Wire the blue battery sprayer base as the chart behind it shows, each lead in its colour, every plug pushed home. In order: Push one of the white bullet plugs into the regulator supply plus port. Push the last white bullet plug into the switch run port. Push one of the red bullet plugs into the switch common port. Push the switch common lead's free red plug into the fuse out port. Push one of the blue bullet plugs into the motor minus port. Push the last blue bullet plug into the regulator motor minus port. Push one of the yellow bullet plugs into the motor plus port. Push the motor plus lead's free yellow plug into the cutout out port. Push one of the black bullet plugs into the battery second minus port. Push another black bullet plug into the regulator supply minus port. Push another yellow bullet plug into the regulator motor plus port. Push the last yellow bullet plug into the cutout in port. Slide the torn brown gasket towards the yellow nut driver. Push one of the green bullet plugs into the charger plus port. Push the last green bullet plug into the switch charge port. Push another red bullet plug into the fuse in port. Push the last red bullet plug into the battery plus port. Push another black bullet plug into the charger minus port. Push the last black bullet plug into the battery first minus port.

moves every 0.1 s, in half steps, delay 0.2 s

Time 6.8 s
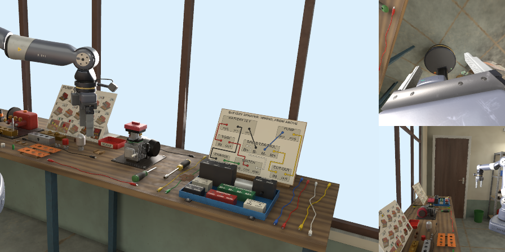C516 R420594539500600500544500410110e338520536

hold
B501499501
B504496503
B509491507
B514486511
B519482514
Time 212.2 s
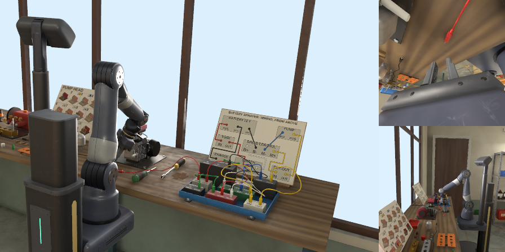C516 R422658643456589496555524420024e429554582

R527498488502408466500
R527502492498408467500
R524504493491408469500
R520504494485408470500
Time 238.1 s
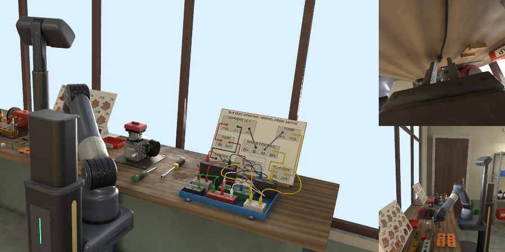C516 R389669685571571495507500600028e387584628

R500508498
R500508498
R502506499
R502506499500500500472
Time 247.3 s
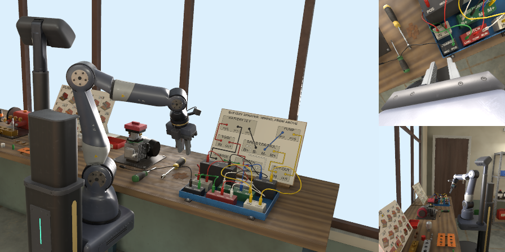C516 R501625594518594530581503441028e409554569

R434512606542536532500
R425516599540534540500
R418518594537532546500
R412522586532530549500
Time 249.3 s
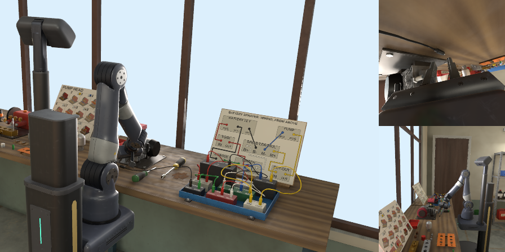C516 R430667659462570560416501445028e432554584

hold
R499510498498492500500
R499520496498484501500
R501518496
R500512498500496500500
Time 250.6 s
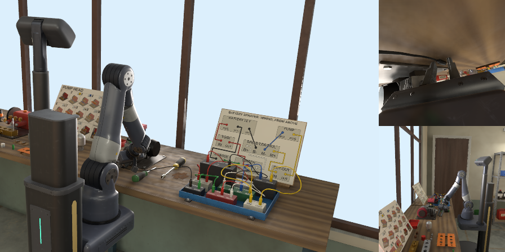C516 R429672658457571556421500439028e436556591

hold
hold
hold
hold
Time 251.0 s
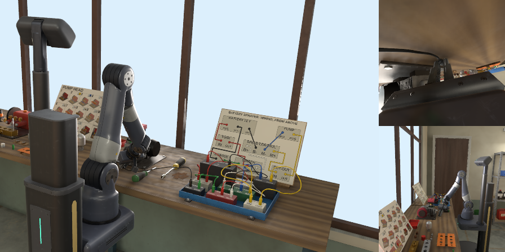C516 R430672659457570556421500439010e437556591

hold
R497488495503498497500
R498470489508496492500
R507442479521492480500
R521420470533488467500
R545416467538486453500
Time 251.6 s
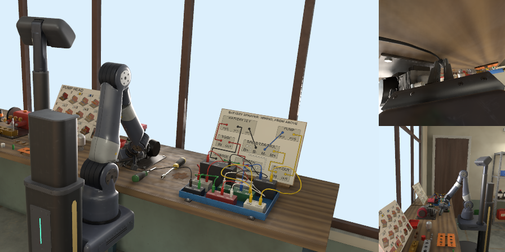C516 R430668657459570559422507437010e434555587

R565420470538488443500
R582424474533492438500
R591430478527494439500
R599436482519494439500
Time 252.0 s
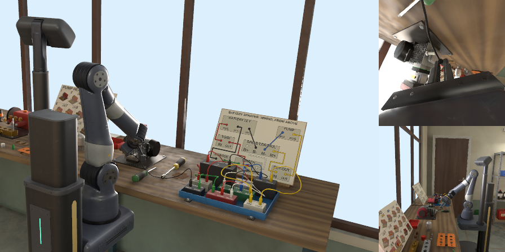C516 R440650650478563575440551439010e419553562

R605440484512494439500
R610446485506494440500
R612450485502494441500
R612454487497494444500
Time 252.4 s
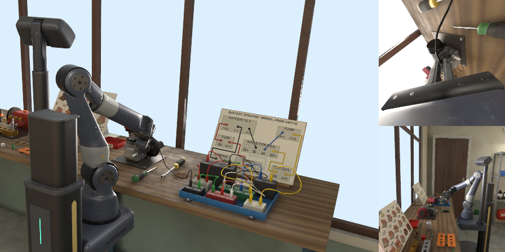C516 R462636646501557582474580445010e406556555

R614456488492492447500
R618458487488488446500
R617464484486488447500
R618470480483486449500
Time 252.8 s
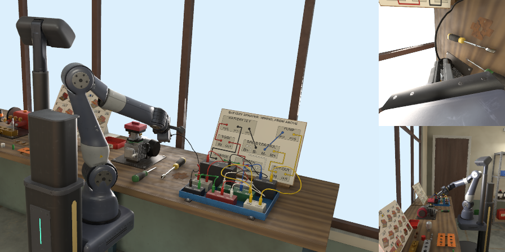C516 R487626644519555581513580442010e408555561

R618474479481484448500
R615482476477482449500
R614488471473478448500
R609502466469474448500
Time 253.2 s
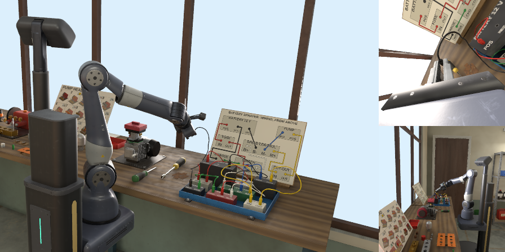C516 R512619639532556577549560437010e419553568

R597520461464472451500
R576546456463468456500
R554570455461466464500
R524580469470472481500
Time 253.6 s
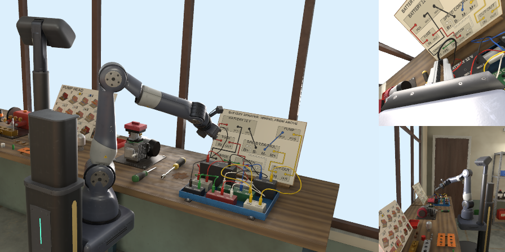C516 R535621632538560570578519441010e435553573

R502576484479480495500
R495558495487488503500
R496536501495494505500
R498516501
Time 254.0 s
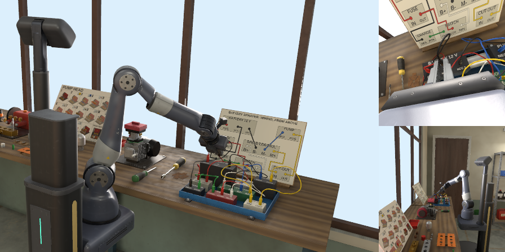C516 R540638626532570564590499456010e448556574

hold
hold
hold
R500506500
R500514500
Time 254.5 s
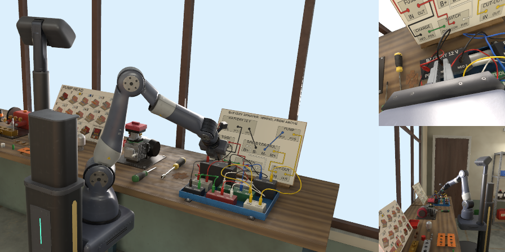C516 R539641626530571564590500457010e451557575

R500516500
R498516500
R498518500
R500520500
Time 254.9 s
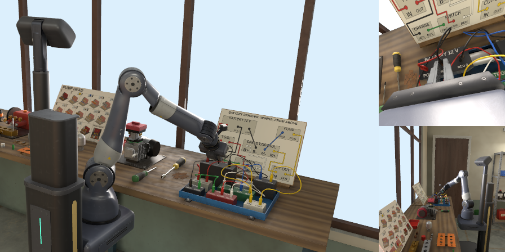C516 R539644626530571564590500457011e452557575

R500522500
R500524500
hold
hold
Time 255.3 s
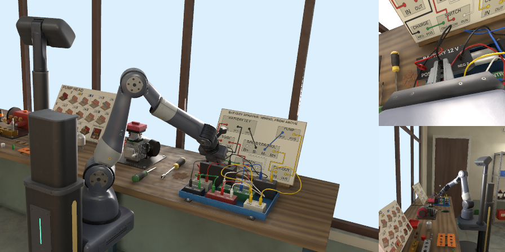C516 R539646626531570565590500457010e454557575

R500512500
R500506500
hold
hold
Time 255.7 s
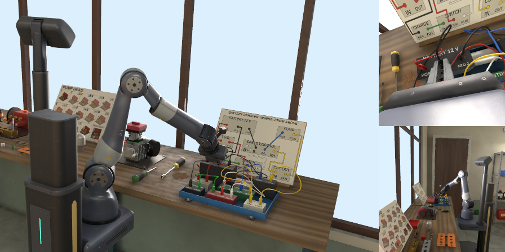C516 R539646626531570565590500457010e454558575

R500500500500500500500
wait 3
R500500500500500500514
hold
hold
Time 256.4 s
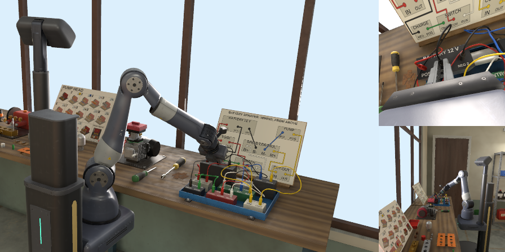C516 R539646626530570565590500457010e453558575

hold
hold
R496490493496500501500
R492478484491500504500
R486460474479500509500
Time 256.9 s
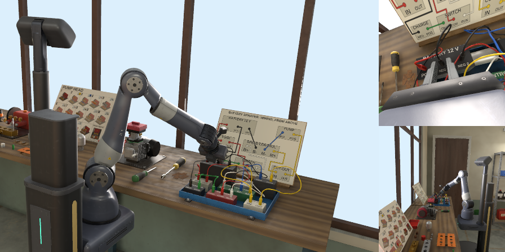C516 R539646626530570565590500457024e454558575

R482446465465498518500
R480426462449498525500
R484410465440500529500
R488404491452508522500
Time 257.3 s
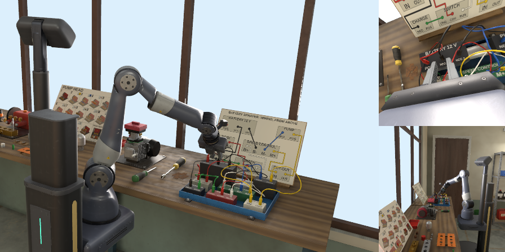C516 R536638621524581553591500458024e447556575

R492410525475514509500
R495438567493524503500
R499476600505536503500
R495502618511544507500
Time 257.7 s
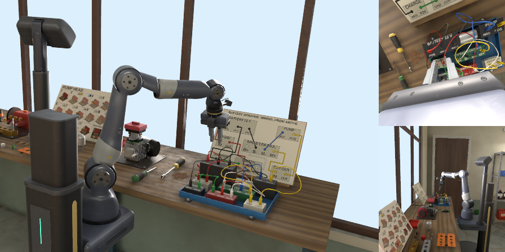C516 R534618619513597522588499453024e447556578

R487514616510548511500
R478522610511550513500
R471530606511552513500
R458536599509554514500
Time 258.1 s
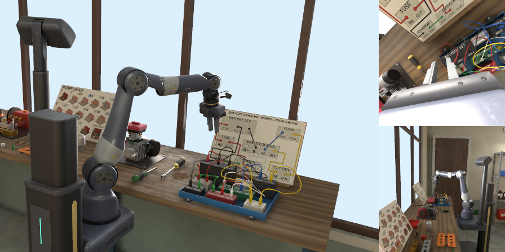C516 R532616642516596522569505428024e451558586

R450542589507554516482
R442550579506558518500
R436558569504558519500
R429564555500556518500
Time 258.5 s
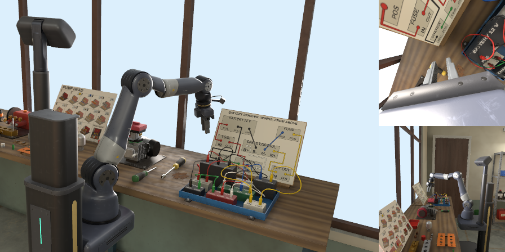C516 R522626667514597521528516405016e453562598

R426572544496556518500
R427582530492554517500
R432590517488550516500
R443590507486540515500
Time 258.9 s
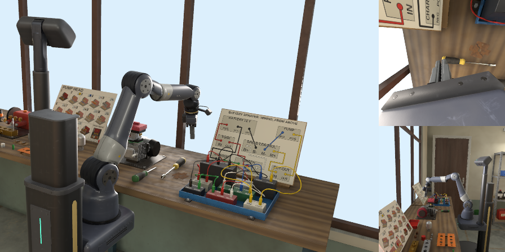C516 R509639677509598515489516402003e452564604

R459580501487526511500
R476560498490514508500
R490536498493506504500
R497516497
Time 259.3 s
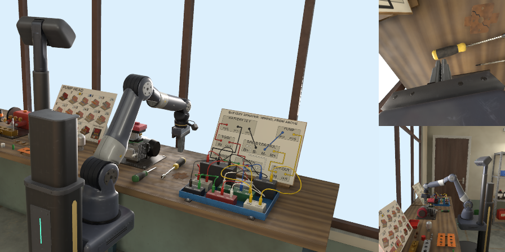C516 R497658680502600503459504409003e453568612

hold
hold
R500498498
hold
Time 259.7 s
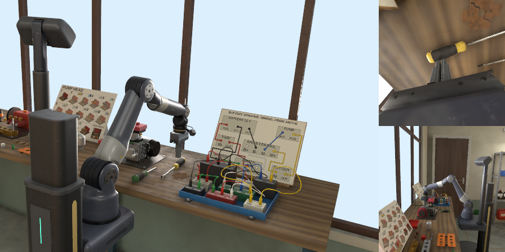C516 R495663680500600500457500410003e454570615

hold
R501498496
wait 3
R500500498
R504502499
R506504501
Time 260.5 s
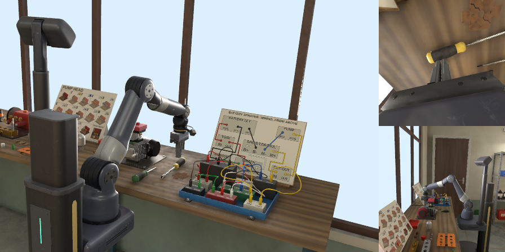C516 R495663679500600500457500410003e454570615

R504506501
R502508499
R500510498
R500510498
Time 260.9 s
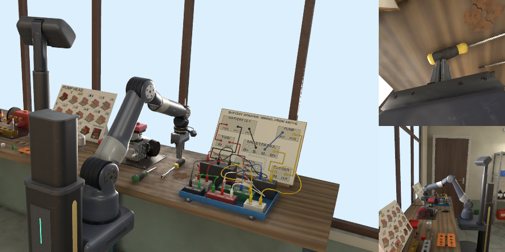C516 R496665680500600500457500410003e454571616

R500498498
hold
hold
R499500498
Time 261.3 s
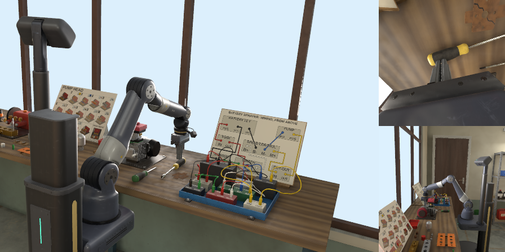C516 R496665680501600500457500410003e455571616

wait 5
R500502498
R503502497
R508502494500500502500
R510502492
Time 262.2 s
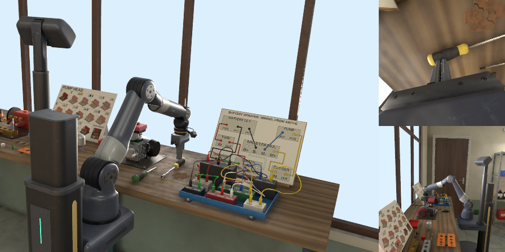C516 R496665680501600500457500410003e455571616

R512504491
R512504491
R512504491
R512504491
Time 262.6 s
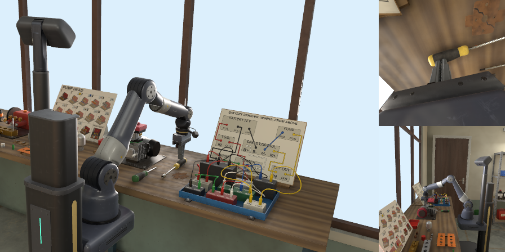C516 R499665679500600501457500410003e456571615

R512504491
R512502493
R508502494
hold
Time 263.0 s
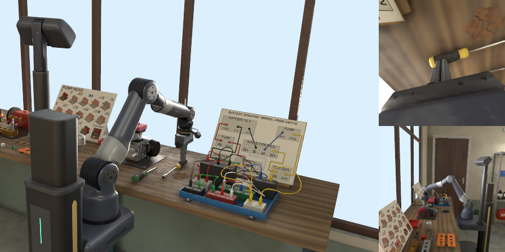C516 R501665677500600500457500410003e457571615

hold
R500502498
R503502497
R505502495
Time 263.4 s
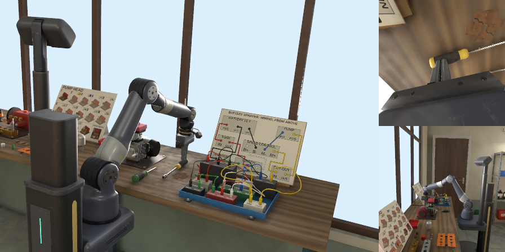C516 R502665677500600500457500410003e457572615

R508502494
R510504492
R512504493
R512502493
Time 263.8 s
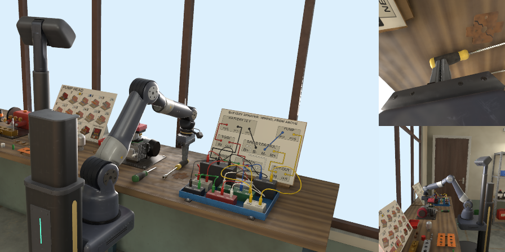C516 R504665676500600500457500410003e458572615

R512502493
R512500493
R512500493
R510500494
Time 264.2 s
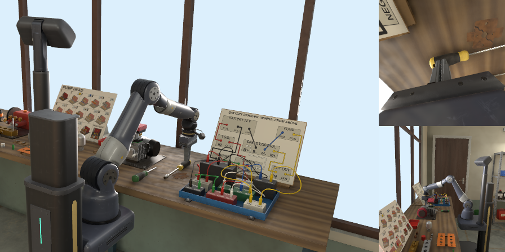C516 R506665675500600500457500410003e459572615

R507500496
hold
hold
hold
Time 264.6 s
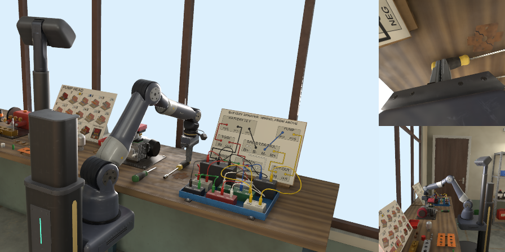C516 R508666674500600500457500410003e460573614

R500490498
R499482498500500500517
R499468498
R499456498500500500532
